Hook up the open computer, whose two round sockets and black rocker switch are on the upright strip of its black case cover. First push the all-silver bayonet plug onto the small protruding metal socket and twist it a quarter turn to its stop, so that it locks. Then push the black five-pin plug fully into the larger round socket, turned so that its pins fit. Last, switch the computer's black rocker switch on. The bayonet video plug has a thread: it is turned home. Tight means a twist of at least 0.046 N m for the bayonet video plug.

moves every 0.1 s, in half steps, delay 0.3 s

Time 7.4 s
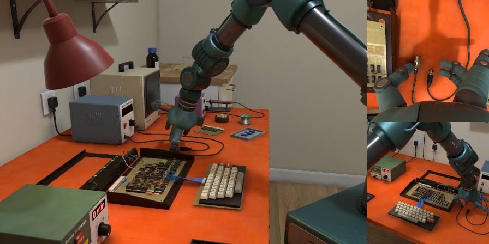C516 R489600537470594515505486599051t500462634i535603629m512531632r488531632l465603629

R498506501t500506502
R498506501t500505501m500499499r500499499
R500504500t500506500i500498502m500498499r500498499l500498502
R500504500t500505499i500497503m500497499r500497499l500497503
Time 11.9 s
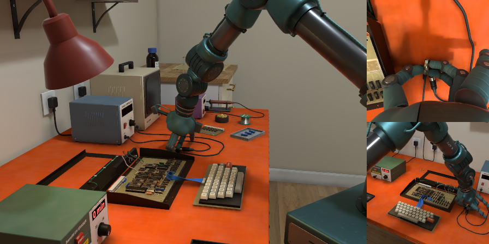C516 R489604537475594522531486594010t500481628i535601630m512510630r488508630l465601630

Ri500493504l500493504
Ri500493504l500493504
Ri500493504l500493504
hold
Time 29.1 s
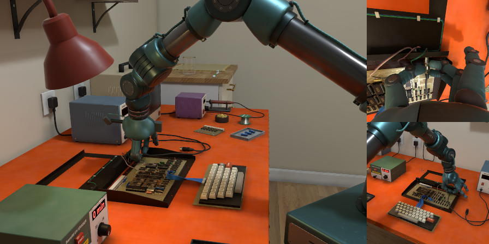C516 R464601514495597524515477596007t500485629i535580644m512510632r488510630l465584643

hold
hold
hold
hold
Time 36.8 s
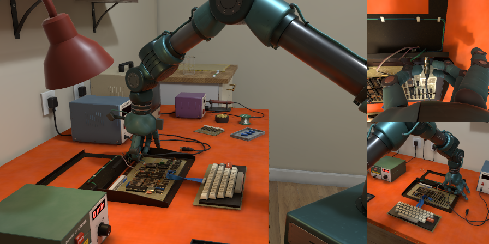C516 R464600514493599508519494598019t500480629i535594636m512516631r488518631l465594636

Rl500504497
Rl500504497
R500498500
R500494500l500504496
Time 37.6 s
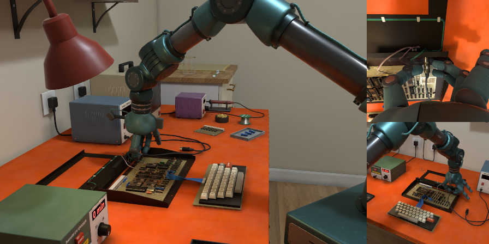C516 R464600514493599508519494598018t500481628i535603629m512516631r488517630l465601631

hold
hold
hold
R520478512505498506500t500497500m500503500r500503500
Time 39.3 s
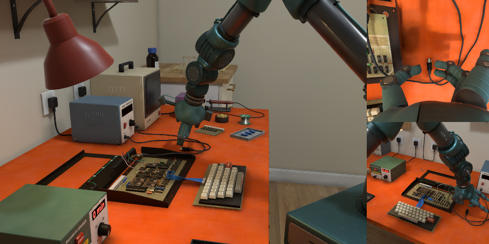C516 R498595535475593525517479596026t500477628i535603629m512521631r488521630l465602629

hold
hold
hold
R500512497500498500500
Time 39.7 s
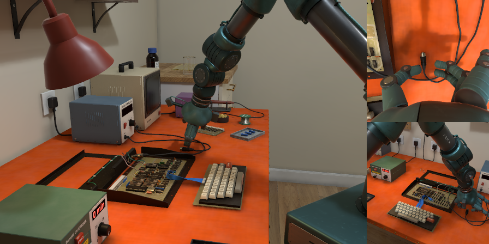C516 R502596538475594525517479596026t500477628i535603629m512521631r488521630l465602629

R502522496
R502530496500498500500
R500530497
R500528497
R500520497
R500510500
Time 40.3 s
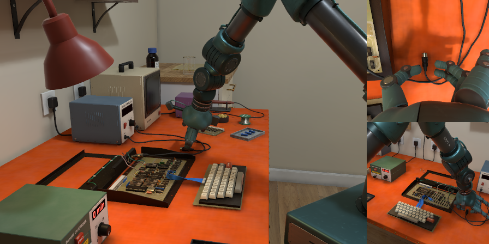C516 R502600537475593525516479596026t500477628i535603629m512521631r488521630l465602629

hold
Rt500499501
hold
hold
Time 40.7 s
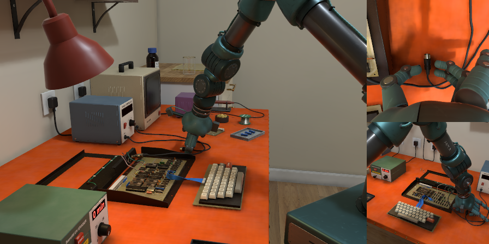C516 R502604537475594525515479596026t500477628i535603629m512521631r488521630l465602629

Rt500504501m500496500r500497500
Rm500495500r500495500
Rt500504501m500495500
Rt500504500m500495499r500495500
Rt500503500m500495499r500495500
Rt500503500m500495500r500495500
Rt500503500m500495500r500495500
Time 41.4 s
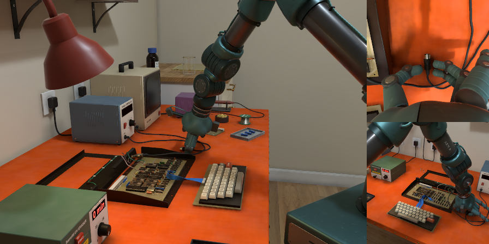C516 R502604537475594525515479597019t500480628i535603629m512517631r488517630l465602629

Rt500504500m500495500r500495500
Rt500504500m500495500r500495500
Rt500499500m500500499r500498500
Rt500501499i500498501m500498498r500499499l500499501
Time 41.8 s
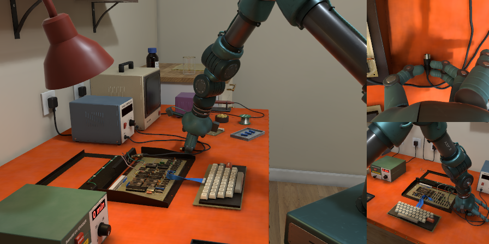C516 R502604537475594525516479596011t500483628i535603629m512512631r488512630l465602629

Rt500502498i500494505m500497498r500498498l500494505
Ri500494505
R500502500t500503499i500494505m500496499l500494505
Ri500494505l500494505
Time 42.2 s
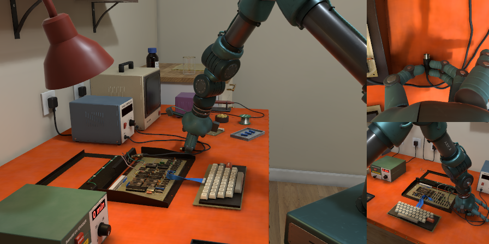C516 R502604537475593525516479596008t500484628i535602629m512511631r488509631l465602629

Ri500493505l500493505
Ri500493504m500496498l500493505
Ri500494504l500494504
Ri500493504l500495503
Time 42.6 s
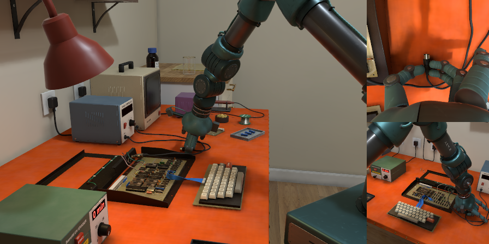C516 R502604537475593525515479596008t500484628i535595635m512511631r488509630l465595635

R500498500t500504498m500495498r500497498
R500492500t500507497m500493497r500494498
R500484500t500508496i500496502m500492496r500493497l500496502
R500472500t500509496i500496502l500495502
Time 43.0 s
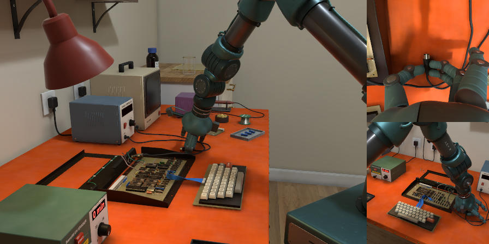C516 R502604537475593525515479596008t500484628i535587641m512511631r488509630l465588640

R500464500i500496502m500491495l500495503
R500460500501498502500i500497502l500495503
R500462500t500509495i500497501l500496502
R500474500500500500500
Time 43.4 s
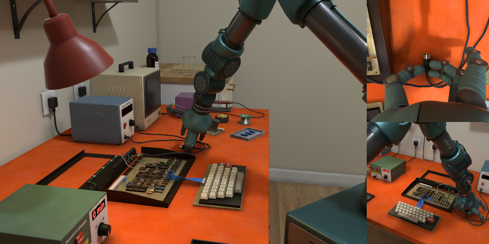C516 R502601537475593525515479596007t500484628i535582643m512510631r488508630l465584642

hold
hold
R500500500
hold
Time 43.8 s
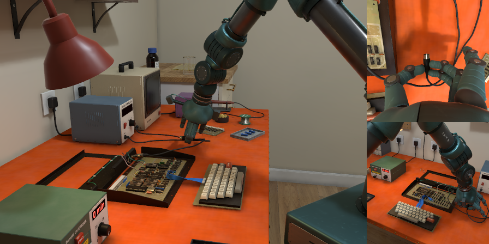C516 R502594537474593525515478596007t500484629i535578645m512511631r488508630l465579645

R492498494500500497500
R482494484502500493500
R466492471501500489500
R454488460503502485500
R445488453503502482500
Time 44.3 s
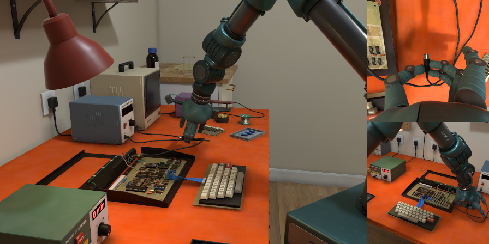C516 R501593536475594525515478596007t500484629i535577645m512511631r488508630l465578645

R442488449503500482500
R442494452503500482500
R442498452501502483500
R442502452501502483500
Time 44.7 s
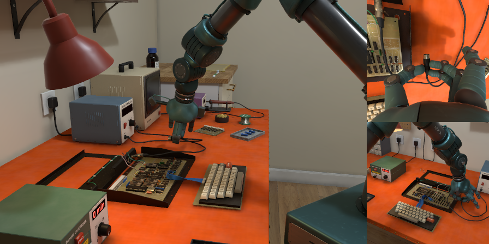C516 R492591528486595527513475596007t500484629i535578645m512511631r488508630l465578645

R443504451503502485500
R442504449503500485500
R442504452503500485500
R442504452503500485500
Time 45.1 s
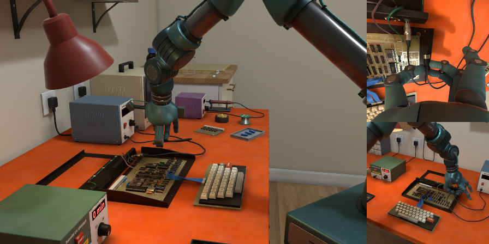C516 R480591518498596528511472595007t500484629i535578645m512511631r488508630l465578645

R442504452503502485500
R455510462503502487500
R476522481
R496530498
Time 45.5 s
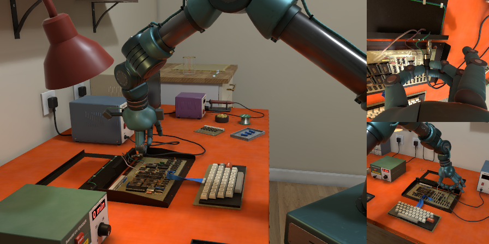C516 R468591508509595530508470595007t500484629i535578645m512511631r488508630l465578645

R503530500
R504526499
R504518499
R504512502
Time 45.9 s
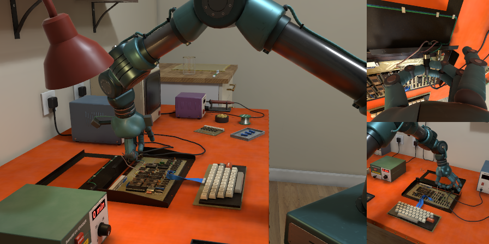C516 R463596504513594530507469595007t500484629i535578645m512511631r488508630l465578645

R502506506
R502502509
R503500513
R503500516
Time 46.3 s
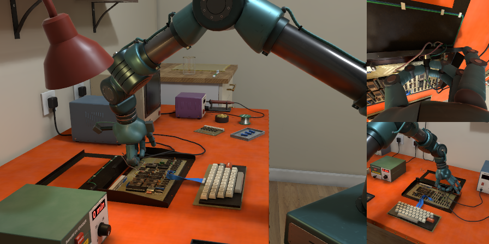C516 R464599504513594530507468595007t500484629i535578645m512511631r488508630l465578645

R503500516
R501500510
R500498503
R500498497
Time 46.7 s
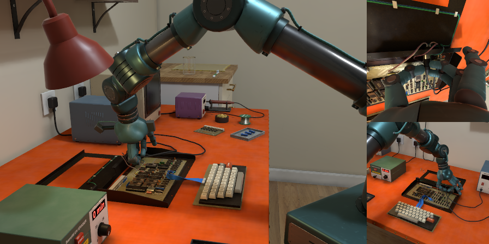C516 R465599507513594530507468595007t500484629i535578645m512511631r488508630l465578645

R499500496
hold
hold
hold
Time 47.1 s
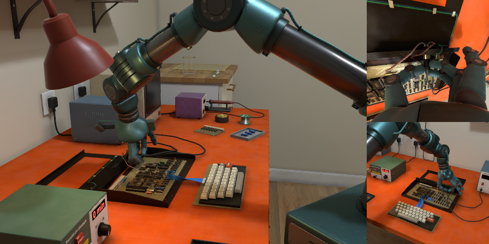C516 R465599507513594530507469595007t500484629i535578645m512511631r488508630l465578645

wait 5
R500496503497498487500
R497494505494498477500
R494498502494500474500
R496498501495500478500
R496500498497500487500
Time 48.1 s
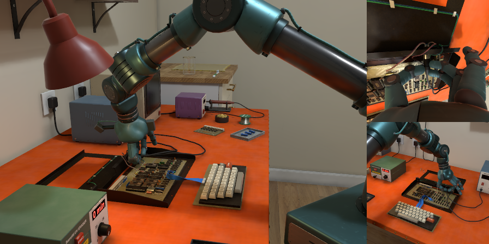C516 R465599508515594530506469595007t500484629i535578645m512511631r488508630l465578645

R497502500
R497502500
R496500501
hold
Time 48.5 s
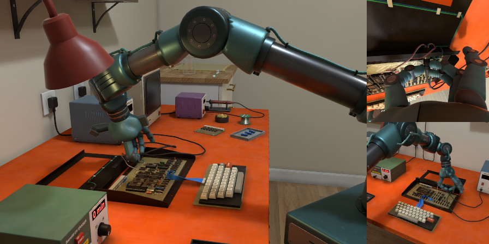C516 R464598508529592526501473596007t500484629i535578645m512511631r488508630l465578645

R498500501
R498500501
R498498501
R498498501
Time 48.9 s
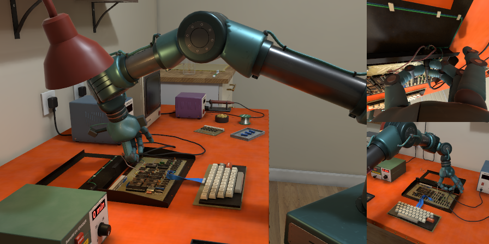C516 R463598508529592526501472596007t500484629i535578645m512511631r488508630l465578645

R497498500
hold
R498498501
R500500503502500506500
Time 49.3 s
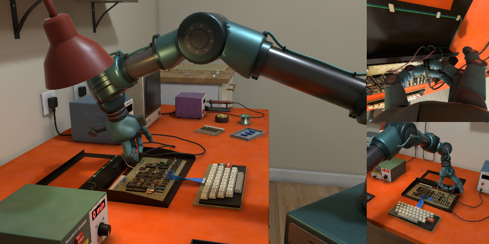C516 R463598508529592526501472596007t500484629i535578645m512510631r488508630l465578645

R501504502504500517500
R503504500505500525500
R503506497505500527500
R500506497504500523500
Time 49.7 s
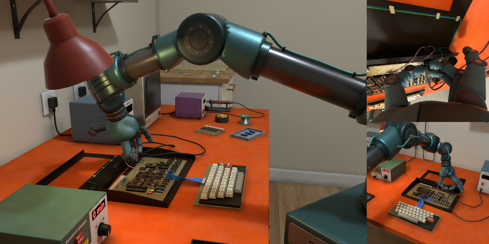C516 R463598508528592527502472596007t500484629i535578645m512510631r488508630l465578645

R499504498501500517500
R497504500
hold
hold
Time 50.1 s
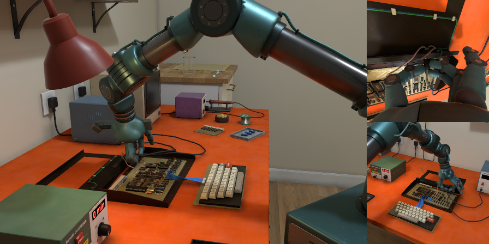C516 R463599508512595530507469595007t500484629i535578645m512511631r488508630l465578645

hold
hold
R500502500
hold
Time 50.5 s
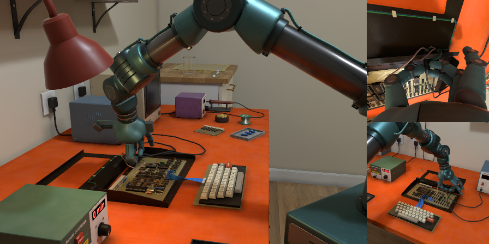C516 R462600508509595530508469595007t500484629i535578645m512511631r488508631l465578645

hold
R500500500
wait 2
Rt500505497m500495498r500497498
Rt500501500m500499500r500499500
Rt500499500m500501500r500501500
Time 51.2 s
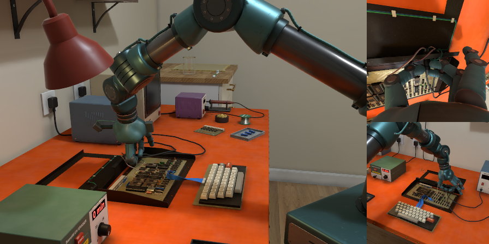C516 R462600508509595530508469595007t500484629i535578645m512511631r488508631l465578645

hold
Rt500498500m500502500r500502500
Rt500498500m500502500r500502500
Rt500495500i500502499m500505500r500505500l500502499
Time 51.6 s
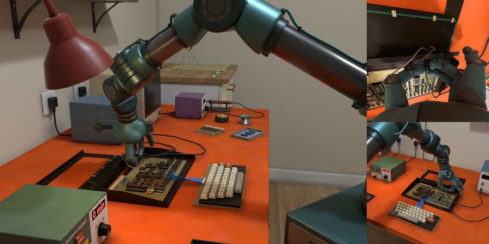C516 R462600508509595530508469595008t500484629i535578645m512511632r488508631l465578645

Rt500495500i500512494m500506500r500508500l500513493
Ri500514492m500505499r500508500l500514492
Rt500498499i500516490r500507500l500514492
Rt500500499i500514490r500506501l500513491
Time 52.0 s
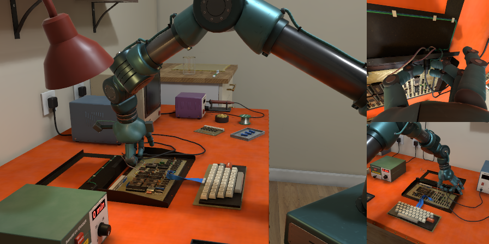C516 R462600508509595530508469595014t500481629i535579644m512514632r488511630l465580644

Rt500501500i500510492r500505501l500510492
Ri500506495
Rr500504502
Rl500502498
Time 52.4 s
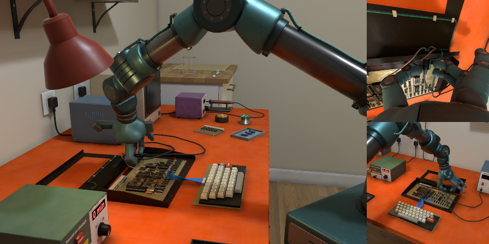C516 R462600508509595530508469595021t500479628i535598633m512518631r488517629l465598634

Ri500501499
hold
Rr500503502
R500496500r500502503
R500488500
R498480501
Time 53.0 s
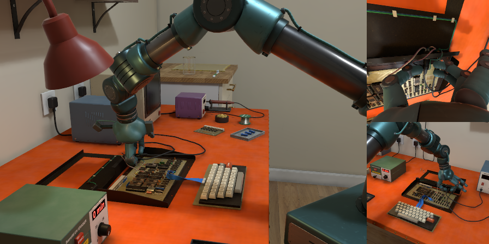C516 R462600508509595530508469595021t500480628i535602629m512518631r488519630l465602629

R498474501r500498499
R500472500
R500472500
R500482500
